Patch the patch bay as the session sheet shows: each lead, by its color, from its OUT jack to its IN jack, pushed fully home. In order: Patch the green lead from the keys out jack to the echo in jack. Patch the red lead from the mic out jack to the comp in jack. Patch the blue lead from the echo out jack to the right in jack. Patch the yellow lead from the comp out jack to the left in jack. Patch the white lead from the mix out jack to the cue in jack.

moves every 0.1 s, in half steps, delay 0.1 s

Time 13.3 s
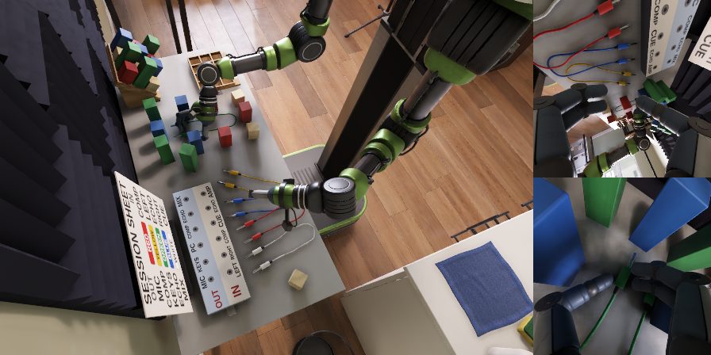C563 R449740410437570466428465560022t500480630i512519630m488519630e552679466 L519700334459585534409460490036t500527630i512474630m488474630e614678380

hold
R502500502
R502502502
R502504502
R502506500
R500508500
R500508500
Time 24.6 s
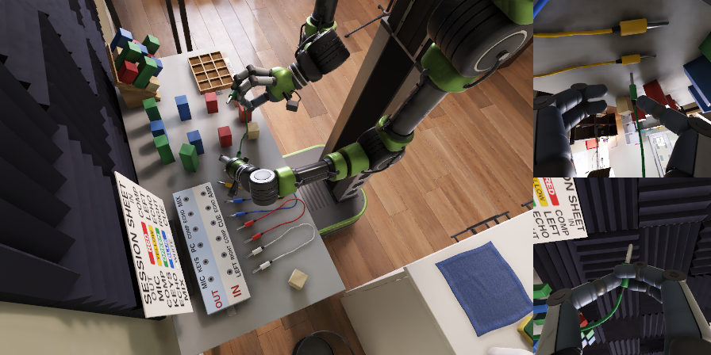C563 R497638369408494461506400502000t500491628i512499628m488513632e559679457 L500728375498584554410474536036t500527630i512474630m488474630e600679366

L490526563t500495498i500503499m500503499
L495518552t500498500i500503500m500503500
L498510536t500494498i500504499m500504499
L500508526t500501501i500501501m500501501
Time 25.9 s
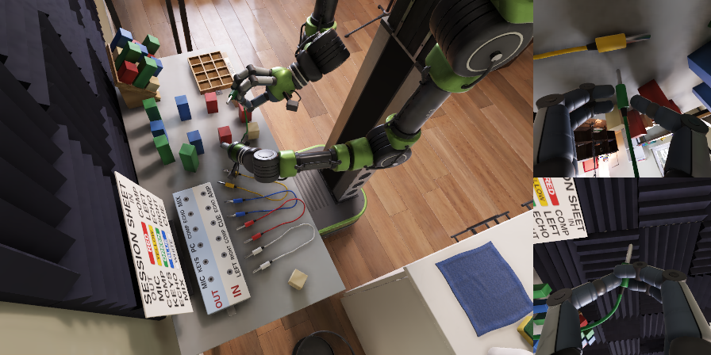C563 R497638369408494461506400502000t500491628i512499628m488513632e559679457 L498733387491587549412470537017t500517630i512484631m488484631e603679366

Lt500495500i500505500m500505500
Lt500495500i500505500m500505500
Lt500500499i500503500m500505500
Lt500492494i500506496m500506496
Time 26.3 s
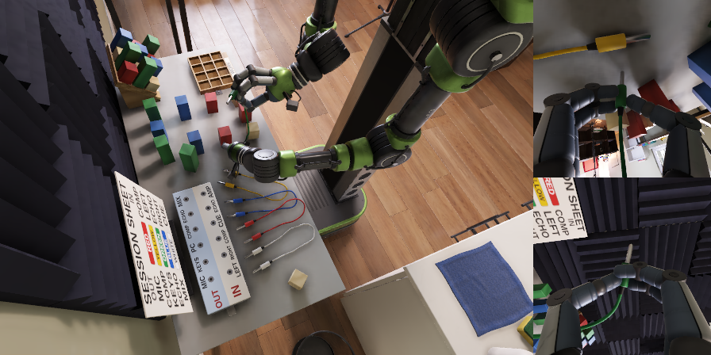C563 R497638369408494461506400502000t500491628i512499628m488513632e559679457 L498733387491587549412470537007t500513630i512488632m488488632e603679366

Lt500484487i500512491m500512491
Lt500478483i500516489m500516488
Lt500482486i500512493m500517489
Lt500484489i500505499m500521487
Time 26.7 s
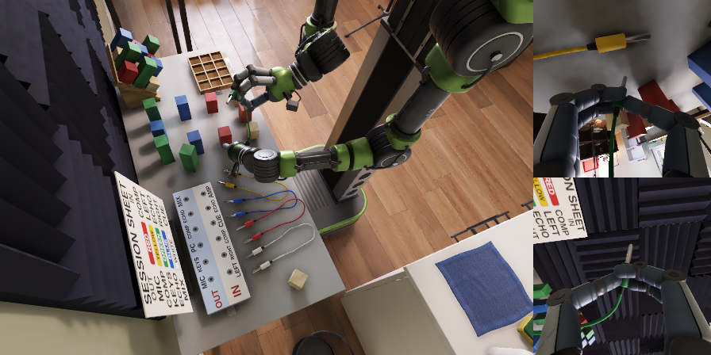C563 R497638369408494461506400502000t500491628i512499628m488513632e559679457 L498733387491587549412470537000t500507625i512499624m488488630e603679366

Lt500489494i500504499m500519489
Lt500492497i500502501m500517491
Li500502500
Lt500491495m500517490
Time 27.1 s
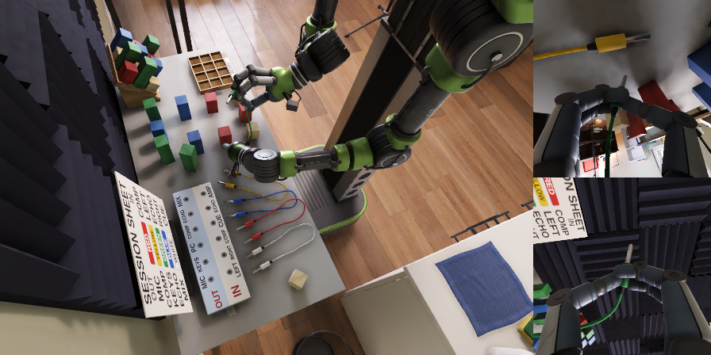C563 R497638369408494461506400502000t500491628i512499628m488513632e559679457 L498733387491587549412470537000t500507626i512500626m488487631e603679366

hold
R502502500502498502500 L502492502
R500508498510496505500 L502482504
R500518494519490509500 L502468504
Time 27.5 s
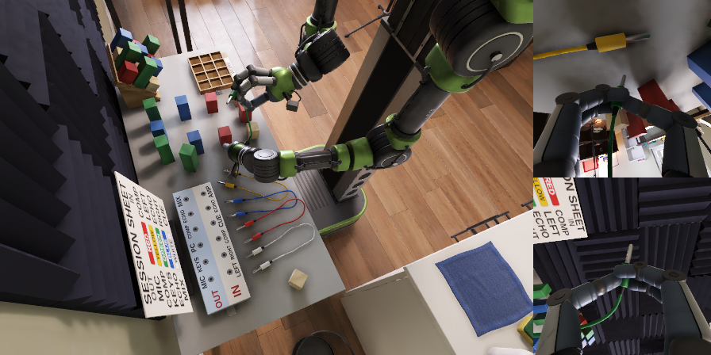C563 R497639369408494460507400501000t500491628i512499628m488513632e559679458 L498732387491587549412470537000t500507627i512500626m488488631e604679366

R500528492529486512500 L502458502
R499534490535482516500 L497454490500498498500
R497538488539480518500 L492456474500494496500t500491495m500518489
R497540486539478518500 L485460455500490494500
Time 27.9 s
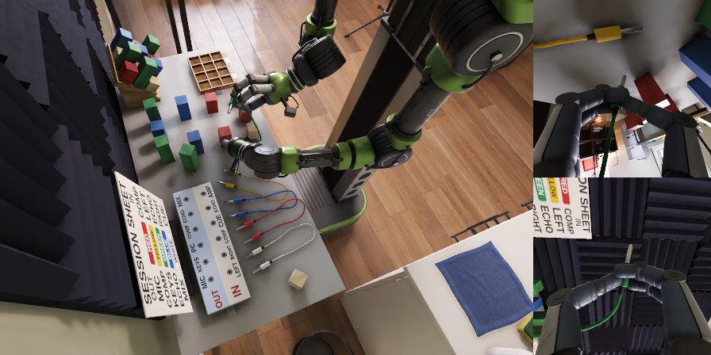C563 R496644367413494451515403484000t500491628i512499628m488513632e559679461 L498726386491587549411471536000t500507627i512500626m488488631e604679366

R497542486539478516500 L480466437500488492500
R497544486539480516500 L477472423499484490500
R495542484539480518500 L475474415499482488500
R495544482539480518500 L475478409499480486500
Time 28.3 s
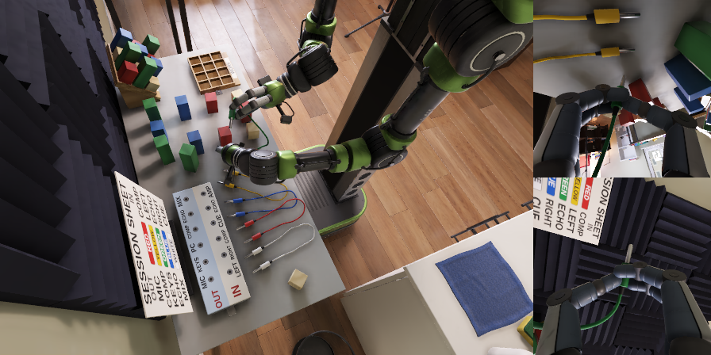C563 R495651364420499440527410465000t500491628i512499628m488513632e560679464 L494721374492587548407476528000t500507627i512500626m488488631e598679365

R495544482539480518500 L472478403499480486500m500518488
R495546482539480518500t500509494i500498499m500488494 L472480400499480486500
R495546480539480518500 L472480396499478486500
R495548480539480518500 L472480394499478486500
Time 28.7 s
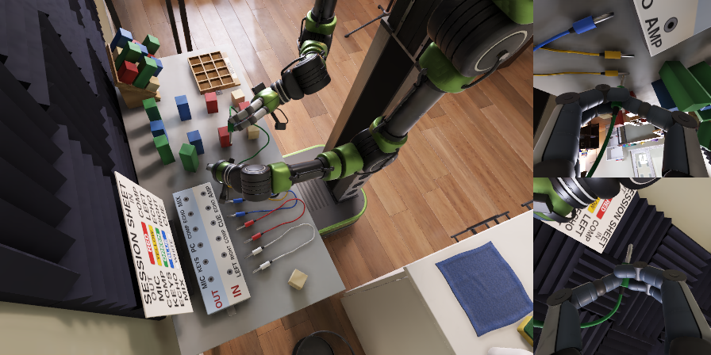C563 R494659360427506432541424450000t500492627i512499628m488513632e560679466 L489717357493588547403483517000t500507627i512500626m488488631e590679361

R493546478539480518500 L471480392497478486500t500492496m500518487
R493546478539480518500 L473480391497476484500
R491546479539480518500 L475482391497476484500
R491546479539480520500 L475482389497476484500
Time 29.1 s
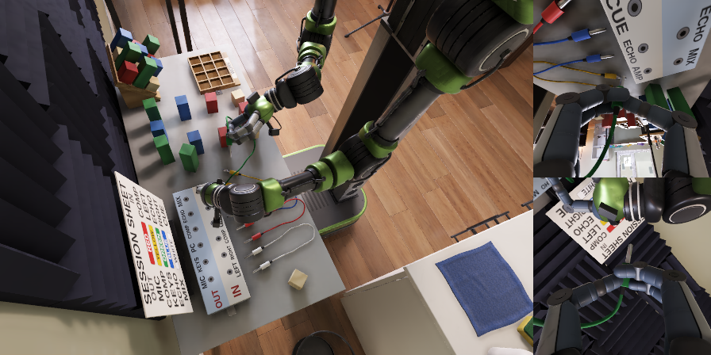C563 R493667356435515426554441440000t500493627i512499628m488513632e560679465 L484715339495589546400492504000t500508627i512500626m488488630e580676354

R491548479539482520500 L477482391499476486500
R489546479539482520500 L480482393499476486500
R487546477539482518500 L484484397497476486500
R485544477539480518500 L486486401497478486500
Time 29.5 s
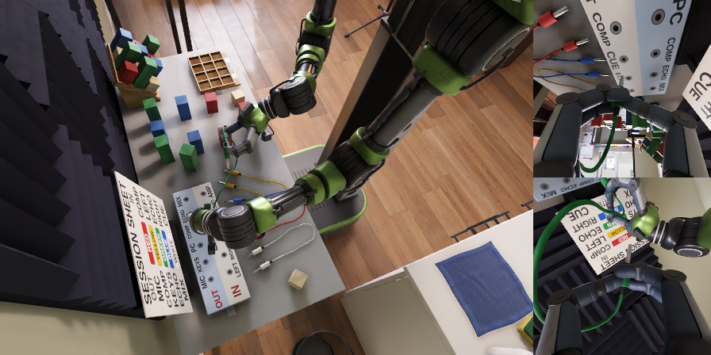C563 R491676352441525424566462436000t500493627i512499628m488513632e559679463 L481712321496589545401501490000t500508627i512500626m488488630e572672346

R483544477537480518500 L488488405497478486500
R483544477537480520500 L488490409497478486500
R480544475539482520500 L491492414497478486500
R480542475539482520500 L493496424497480488500
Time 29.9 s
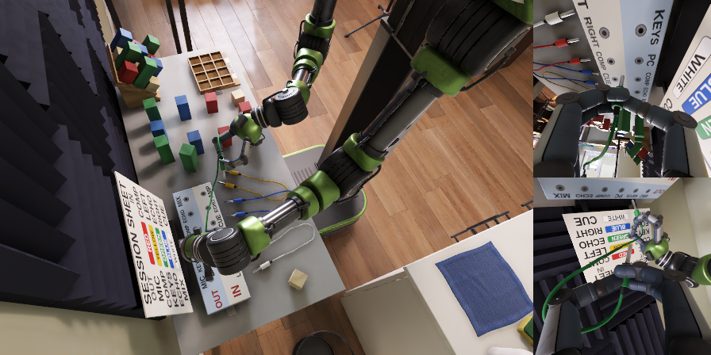C563 R488684348446536424577484438000t500493627i512499628m488513632e558679460 L478711305498590544403508477000t500508627i512500626m488488630e565667338

R481542477539482520500t500508495i500497498m500486493 L494500434497482490500
R483538481535482518500t500510493i500495496m500484491 L497506446498484492500
R485532485531486516500t500512491i500493495m500482489 L498510462498488494500t500490495i500503498m500520485
R487526489527488514500t500514489i500492494m500480488 L499516478500490496500t500488493i500505497m500522483
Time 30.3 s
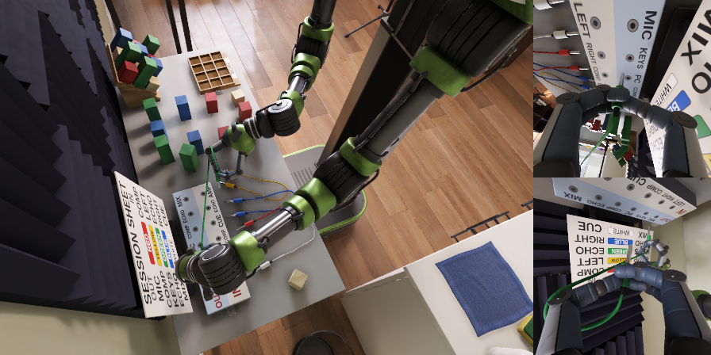C563 R485691343450547427583505445000t500493627i512499627m488514633e556678455 L477712295498590543406513468000t500508627i512500625m488488631e561663333

R487524489525488513500t500516488i500491494m500479487 L499518488t500486491i500506495m500523481
R487522491523490511500t500517486i500490493m500477485 L500522496i500506496
R490520493521490509500 L502524500
R492516494517492509500 L502522504500500500500t500487492
